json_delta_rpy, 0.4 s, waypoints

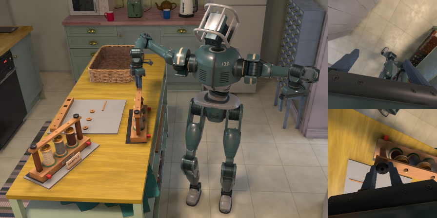R 208 -447 201, 0 0 -100, 67 75 0, 29. L 288 441 219, 0 1 -100, 48 -87 -1, 110. Base. Camera 1982 285 1179, -81 -26 -52, -29 96 -3

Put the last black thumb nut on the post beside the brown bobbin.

{"right": {"position": {"x": 0.0, "y": 0.0, "z": -0.1}, "rotation": {"roll": 0.0, "pitch": 0.1, "yaw": -39.2}, "grip": 0.15}, "left": {"position": {"x": 0.1, "y": 0.0, "z": 0.0}}, "base": {"forward": 0.1, "left": -0.1, "turn_left": 0.0}}
